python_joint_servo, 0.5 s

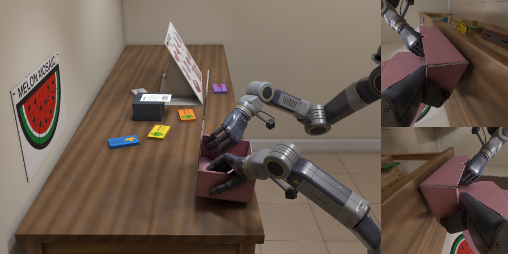R joints 37 50 -52 90 58 -63 -81, 624 -129 832, 75 -5 -65, 2 100 -4, 4, tips 12 39 123, 20 58 124, 4 57 124, -12 56 121, -27 57 109. L joints 34 52 -54 88 58 -60 -81, 633 96 833, 77 2 -63, 2 100 6, 4, tips 15 -37 123, 22 -55 124, 5 -56 124, -13 -56 121, -27 -56 109. Torso joints 415. Base. Camera 680 1062 1464, 1 -91 -42, -100 -1 -1
right.servo_j([0.653, 0.865, -0.906, 1.573, 1.019, -1.102, -1.413])
right.gripper.move(0.004)
right.move_thumb(0.012, 0.039, 0.123)
right.move_index(0.020, 0.058, 0.124)
right.move_middle(0.004, 0.057, 0.124)
right.move_ring(-0.012, 0.056, 0.121)
right.move_little(-0.027, 0.057, 0.109)
left.servo_j([0.586, 0.901, -0.939, 1.532, 1.013, -1.046, -1.412])
left.gripper.move(0.004)
left.move_thumb(0.015, -0.037, 0.123)
left.move_index(0.022, -0.055, 0.124)
left.move_middle(0.005, -0.056, 0.124)
left.move_ring(-0.013, -0.056, 0.121)
left.move_little(-0.027, -0.056, 0.109)
torso.move(0.415)
base.move(0.000, 0.000, 0.000)

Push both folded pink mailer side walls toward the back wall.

right.servo_j([0.603, 0.900, -0.879, 1.401, 1.097, -1.045, -1.551])
right.gripper.move(0.000)
right.move_thumb(0.017, 0.066, 0.110)
right.move_index(0.020, 0.047, 0.119)
right.move_middle(0.005, 0.049, 0.121)
right.move_ring(-0.012, 0.054, 0.120)
left.servo_j([0.525, 0.906, -0.931, 1.420, 1.004, -0.966, -1.446])
left.gripper.move(0.000)
left.move_thumb(0.019, -0.065, 0.109)
left.move_index(0.020, -0.042, 0.118)
left.move_middle(0.005, -0.050, 0.121)
left.move_ring(-0.012, -0.052, 0.120)
